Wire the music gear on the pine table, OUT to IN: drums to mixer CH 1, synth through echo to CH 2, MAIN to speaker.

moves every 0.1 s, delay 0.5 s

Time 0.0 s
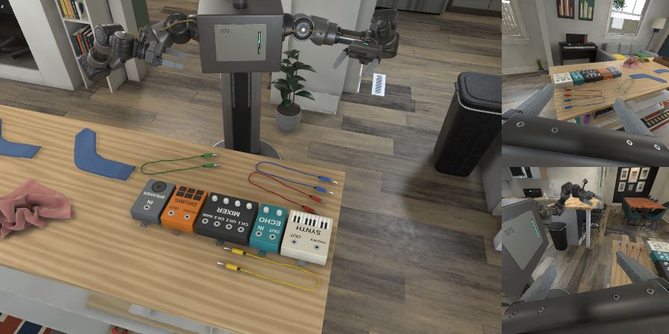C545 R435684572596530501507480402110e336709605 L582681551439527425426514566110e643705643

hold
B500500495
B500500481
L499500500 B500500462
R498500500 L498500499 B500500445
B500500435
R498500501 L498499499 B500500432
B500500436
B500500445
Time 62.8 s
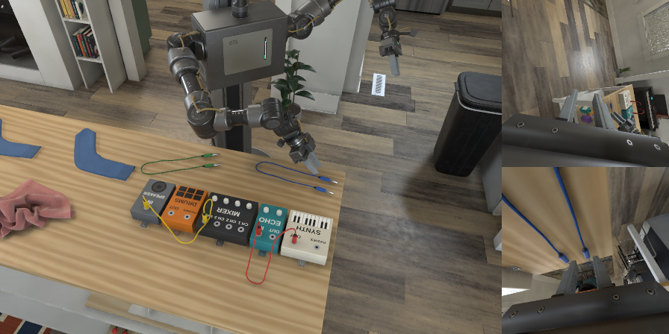C545 R557752499558577474540500592028e456708514 L636702578512564424443442442029e622647693

R512516496
R507509498
R502503499
hold
hold
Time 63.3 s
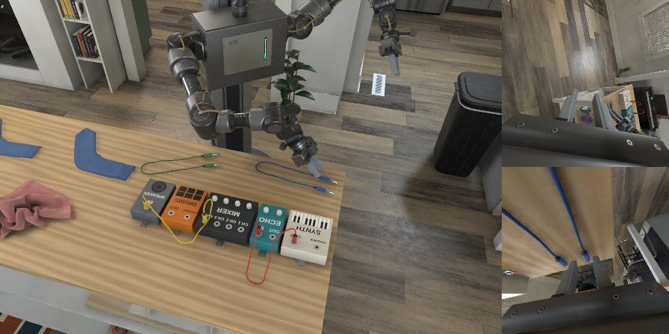C545 R560756497559577474540500592028e458710516 L635702578512564424443442442029e622647693

hold
R500500500500500500472
hold
hold
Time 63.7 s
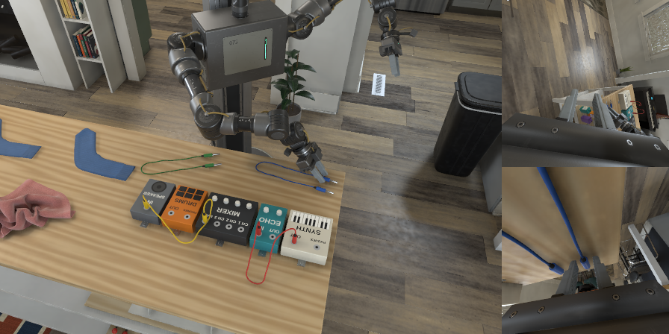C545 R564761496559577474540500592028e461712517 L636702578512564424443442442029e622647693

hold
R500499500
hold
hold
hold
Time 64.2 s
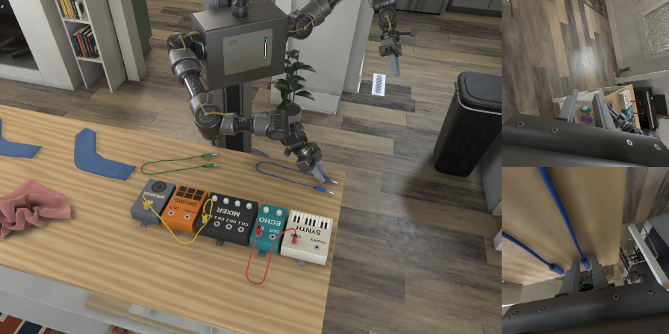C545 R564761496559577474540500592015e461712517 L636702578512564424443442442029e622647693

R497496501
R494491502
R489481504499500500500
R484473505497498502500
R480462501492494505500e491470491
R478454495487490509500e493458491
R479446489482485514500e498436493
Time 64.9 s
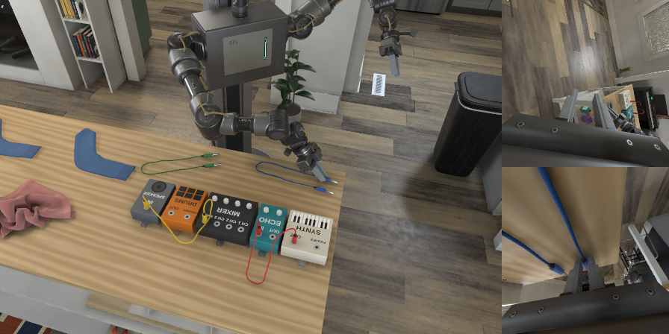C545 R564761496559577474540500592012e461712517 L636702578512564424443442442029e622647693

R479445484478481519500e502422498
R478443478475479522500e502414505
R477445475475478524500e501417513
R475454467476478525500e499432516
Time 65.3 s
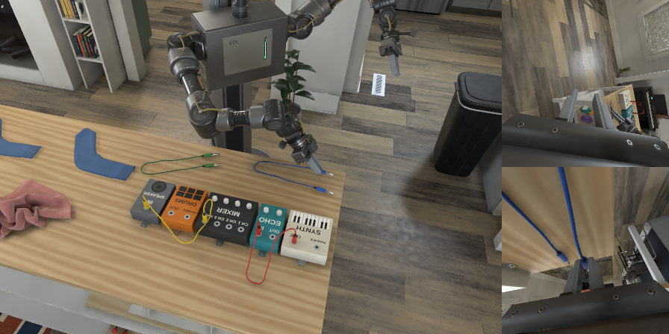C545 R558750498558577472537505593012e457706514 L635702578512564424443442442029e622647693

R473462460478478525500e499450515
R471475451479478526500e498470510
R470483445480478527500e499480508
R469489442480478528500e502487506
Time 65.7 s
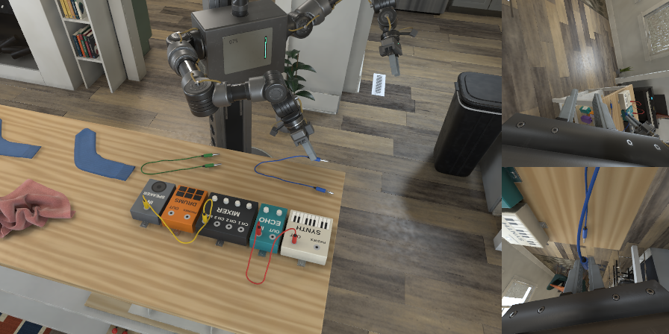C545 R550729492548579463509538592012e456678513 L636702578512564424443442442029e623647693

R469491441481478529500e504495504
R469494441482478530500e508500503
R469499441484479530500
R471505441485480530500
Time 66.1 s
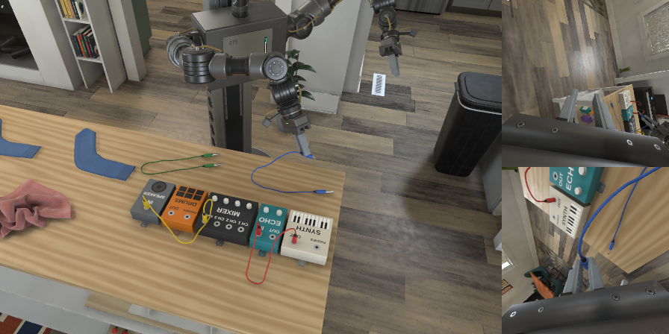C545 R539713476534580450465560572012e456656519 L635702578512564424443442442029e622647693

R473510444486481530500
R478520454488483528500e517528496
R483530466490486525500e513534494
R490543480493490519500e507537492
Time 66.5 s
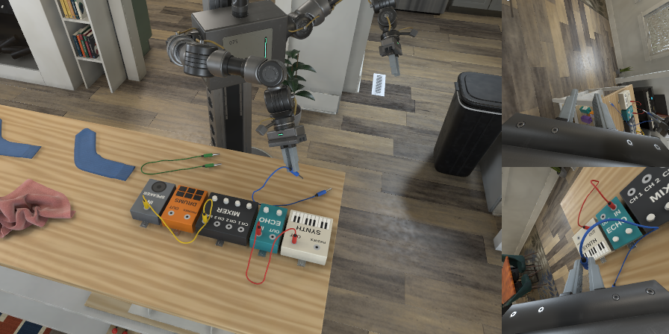C545 R527709453520576438424552540012e458653520 L635702578512564424443442442029e622647693

R495547491495493512500e502533491
R499544497498496507500e501528494
R499534500499498504500e500522495
R501520501e500514497
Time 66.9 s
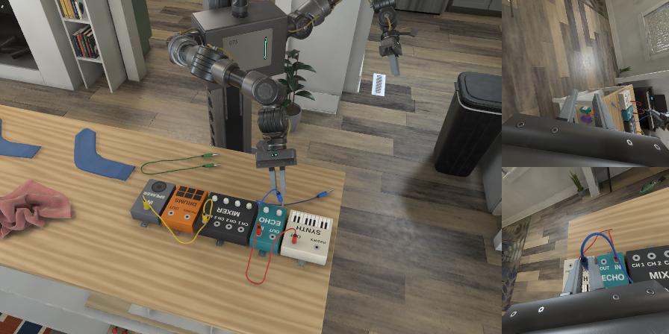C545 R516712431508569428403521509012e464659521 L636702578513564424443442442029e622647693

R500514501e499509499
hold
hold
hold
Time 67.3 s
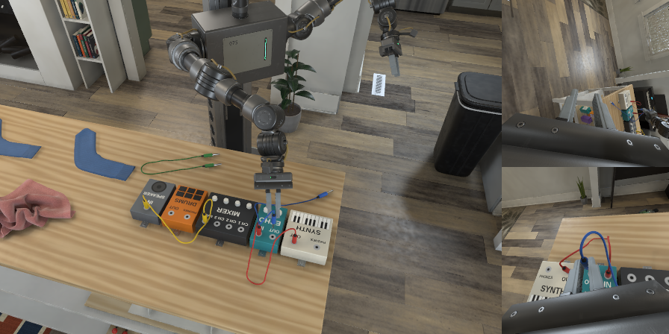C545 R513729425502565424400501498012e466673518 L635702578512564424443442442029e622648693

R500502500500500499500
R500505500
R500511500
R500514500500500499500
